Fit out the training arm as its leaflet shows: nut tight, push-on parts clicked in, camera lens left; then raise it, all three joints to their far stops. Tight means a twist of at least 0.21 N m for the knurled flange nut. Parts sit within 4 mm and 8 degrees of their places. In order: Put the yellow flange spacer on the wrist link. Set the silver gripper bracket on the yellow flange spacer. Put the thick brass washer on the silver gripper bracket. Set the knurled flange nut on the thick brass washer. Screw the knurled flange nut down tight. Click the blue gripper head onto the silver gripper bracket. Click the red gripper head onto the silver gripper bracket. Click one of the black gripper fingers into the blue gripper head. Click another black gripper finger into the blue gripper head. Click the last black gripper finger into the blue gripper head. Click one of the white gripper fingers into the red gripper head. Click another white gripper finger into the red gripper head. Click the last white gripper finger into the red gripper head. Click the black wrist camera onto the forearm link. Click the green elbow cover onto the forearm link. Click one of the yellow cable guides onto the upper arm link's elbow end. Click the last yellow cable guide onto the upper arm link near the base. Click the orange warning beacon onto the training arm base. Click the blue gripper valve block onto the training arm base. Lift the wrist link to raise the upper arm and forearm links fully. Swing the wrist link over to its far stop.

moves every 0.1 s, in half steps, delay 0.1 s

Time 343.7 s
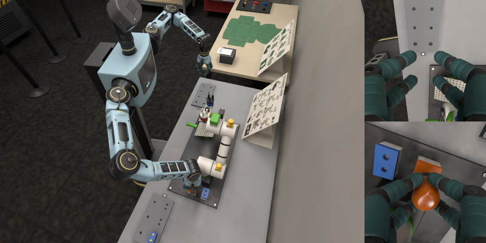C553 R498765343500600503400500502003t519491629i519510630m481514630r481488630e439664326 L521721516500600500593500464021t518519631i519482631m481482631r481518631e471653573

hold
hold
Rt500508496i500485493m500484493r500517492
R498500500t500515492i500474485m500474485r500527484
R498502500t500519489i500469479m500468480r500533478
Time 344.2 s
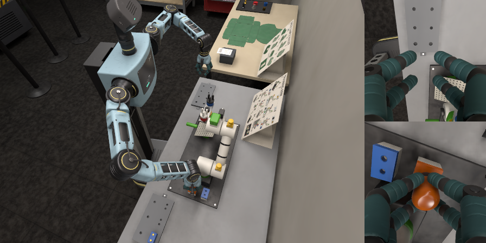C553 R498767343501600503400501502003t519492629i519510630m481514630r481488630e439664326 L521721516500600500593500464021t518519631i519482631m481482631r481518631e471653573

R498506500i500469479m500468480
R498508500502500500500r500534478
R498510500m500470481
R498510500t498514492
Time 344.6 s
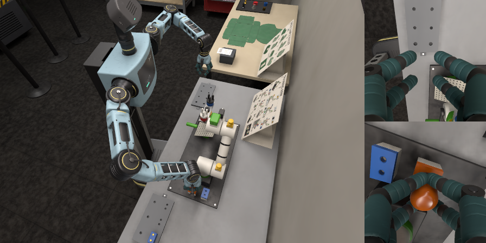C553 R498768343501600503400500502000t520496627i519507629m481511629r481488630e440665326 L521721516500600500593500464021t518519631i519482631m481482631r481518631e471653573

R498512500
R498512500
R498512502
R498512500
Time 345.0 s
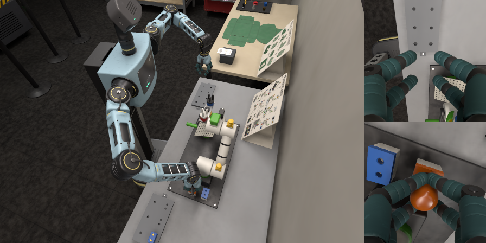C553 R498770343500600504400500502000t520497627i519507629m481511629r481488630e440666327 L521721516500600500593500464021t518519631i519482631m481482631r481518631e471653573

R498516500
R498520500
R498520500
hold
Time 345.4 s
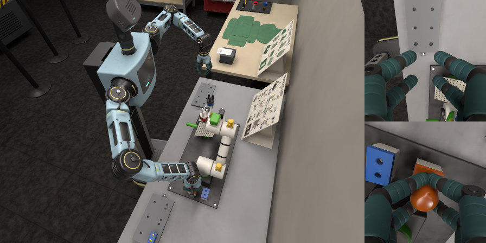C553 R498770343501600503400501502000t520497627i519507629m481511629r481488630e441666327 L521721517500600500593500464021t518519631i519482631m481482631r481518631e471653573

R500502498
hold
hold
hold
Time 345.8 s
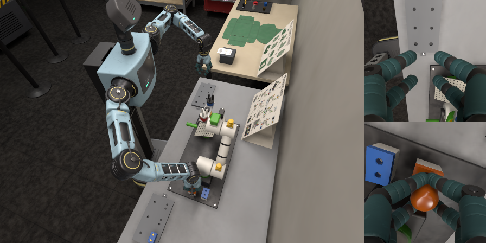C553 R498770343501600504400501502000t520497627i519508629m481511629r481488630e441666327 L521721517500600500593500464021t518519631i519482631m481482631r481518631e471654573

hold
hold
R500500500t499512493i500473482m500472482r500532480
Rt499502499i500486492m500484492r500519490
R500498500t499487503i500506500m500503499r500499498
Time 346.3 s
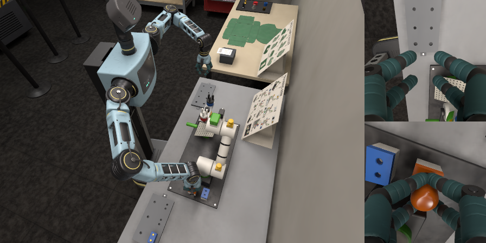C553 R498770343501600504400501502000t520497627i519508629m481511629r481488630e441666327 L521721517500600500593500464021t518519631i519482631m481482631r481518631e471653573

Rt499480505i500516503m500512502r500488501
Rt499478505i500518503m500514502r500487501
Rt499481503i500518502m500514502r500486501
Rt499494501i500508501m500507501r500493501
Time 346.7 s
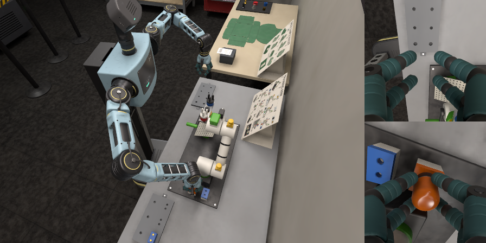C553 R498770343501600504400500502022t519480631i519518631m481519630r481481631e441666327 L521721516500600500593500464021t518519631i519482631m481482631r481518631e471653573

Rt499501499i500501500m500501500r500499500
Rt500504499
R498498500
R498486500
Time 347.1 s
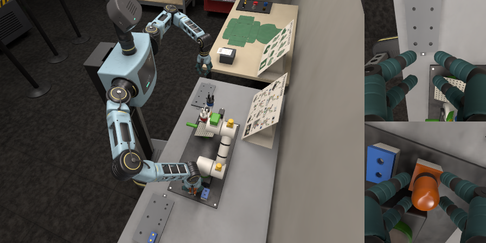C553 R498770343501600504400500502035t518475631i519526631m481525631r481475631e440666327 L521721516500600500593500464021t518519631i519482631m481482631r481518631e471653573

R498470500m500499500
R498452502
R498442500t500496500i500503500m500503500r500496500
R491444487500502500500
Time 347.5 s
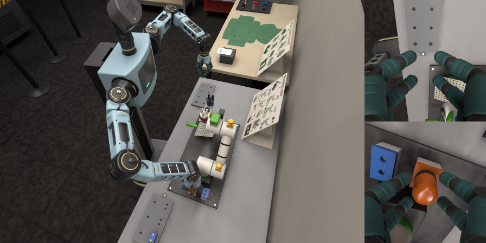C553 R498766343501600504400501502033t519476631i519525631m481524631r481476631e438664326 L521721516500600500593500464021t518519631i519482631m481482631r481518631e471653573

R478450473500504502500
R457456447498508502500m500502500
R438462426498512500500
R423470409498516500500
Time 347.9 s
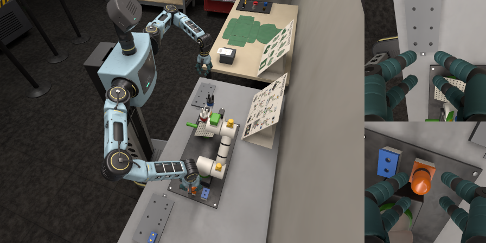C553 R496758340501600503400500504039t519472631i519527631m481527631r481472631e432660324 L521721516500600500593500464021t518519631i519482631m481482631r481518631e471653573

R413480403498518500500
R410492399498518502500
R407500401498518502500
R407510403498518502500
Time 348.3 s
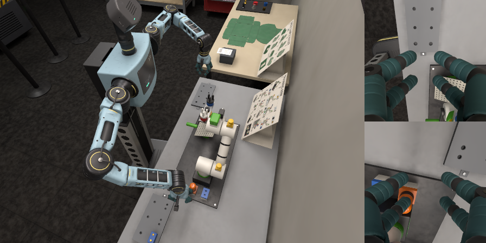C553 R482753323501600502401501514040t519472631i519528631m481528631r481472631e417656324 L521721516500600500593500464021t518519631i519482631m481482631r481518631e471653573

R405518402498520502500
R405526404498518502500
R405530404498518502500
R407530405496518502500
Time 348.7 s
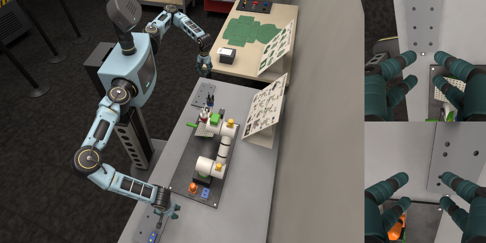C553 R466756307500600502403500525040t519472631i519528631m481528631r481472631e409654325 L521721516500600500593500464021t518519631i519482631m481482631r481518631e471653573

R413526405496516500500
R427520414496514500500
R444512429498510500500
R465504454
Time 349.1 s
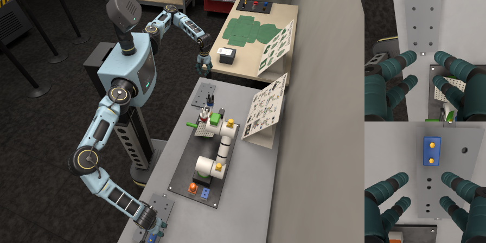C553 R452761291500600501406500534040t519472631i519528631m481528631r481472631e408653325 L521721516500600500593500464021t518519631i519482631m481482631r481518631e471653573

R481500477
hold
hold
hold
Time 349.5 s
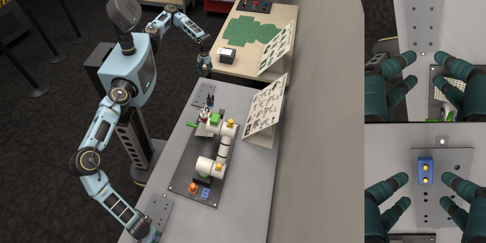C553 R448762285500600500407500536040t519472631i519528631m481528631r481472631e409654325 L521721516500600500593500464021t518519631i519482631m481482631r481518631e471653573

hold
hold
R500498502
R500498504
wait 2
